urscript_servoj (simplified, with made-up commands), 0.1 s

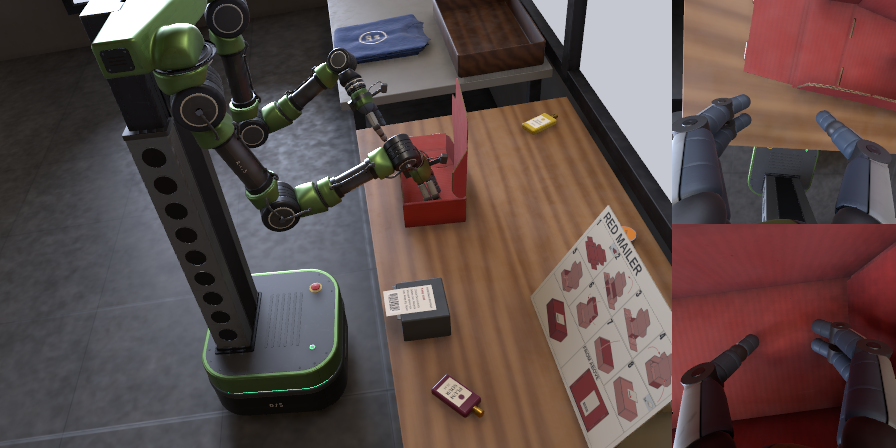R joints -14 11 97 31 -79 99, 600 -57 21, 39 -7 -92, -3 -100 6, 58, tips 0 -37 144, 12 38 146, -12 38 146. L joints 14 -9 130 50 -99 95, 455 204 88, 38 -7 -92, 12 -98 13, 72, tips 0 45 145, 12 -44 147, -12 -45 147. Torso joints 559. Base. Camera 518 -1466 1235, -11 74 -67, 99 2 -15
right: servoj([-0.2427, 0.1913, 1.6942, 0.5333, -1.3713, 1.7204])
right: rq_move(138)
right: set_thumb([0.000, -0.037, 0.144])
right: set_index([0.012, 0.038, 0.146])
right: set_middle([-0.012, 0.038, 0.146])
left: servoj([0.2360, -0.1593, 2.2619, 0.8664, -1.7214, 1.6573])
left: rq_move(109)
left: set_thumb([0.000, 0.045, 0.145])
left: set_index([0.012, -0.044, 0.147])
left: set_middle([-0.012, -0.045, 0.147])
set_torso([0.559])
set_base([0.000, 0.000, 0.0000])

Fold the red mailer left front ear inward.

right: servoj([-0.2428, 0.1894, 1.6673, 0.5294, -1.3604, 1.7146])
right: rq_move(133)
right: set_thumb([0.000, -0.040, 0.145])
right: set_middle([-0.012, 0.037, 0.146])
left: servoj([0.2340, -0.1541, 2.2604, 0.8652, -1.7235, 1.6624])
left: rq_move(108)
left: set_thumb([0.000, 0.046, 0.145])
left: set_index([0.012, -0.045, 0.147])
set_torso([0.557])
set_base([0.000, 0.000, 0.0001])
